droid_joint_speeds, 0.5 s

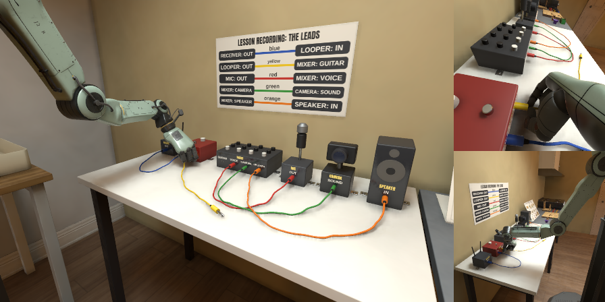R joints 2 21 65 -31 -83 128, 646 -133 18, 40 0 -92, -46 -86 -20, 0, tips 19 47 127, 25 65 131, 8 53 78, -14 51 69. Torso joints 741. Base. Camera -259 -622 375, 90 31 -30, 32 -95 -1

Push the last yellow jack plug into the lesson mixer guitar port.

[0.00, -0.08, 0.23, 0.00, -0.13, -0.06, 0.81, -0.002, -0.046, 0.008, -0.007, 0.046, 0.010, 0.000, 0.000, 0.016, 0.000, -0.002, 0.015, 0.000, 0.001, 0.000, -0.001]
